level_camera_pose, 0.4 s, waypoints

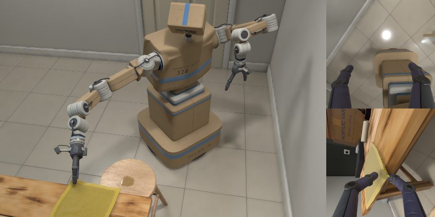R -381 949 644, 5 40 -92, -23 90 38, 13, tips 0 -14 146, 0 16 147. L 386 1039 1350, -1 100 1, -83 0 -56, 126, tips 0 75 146, 0 -74 147. Camera 1701, -3 67 74, 100 4 0
R405737411505540408477590538013t500500500i500500500 L596760587499600501417500444126t500500500i500500500

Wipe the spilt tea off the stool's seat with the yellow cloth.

R405738411505540408477590538000t500508500i500491500
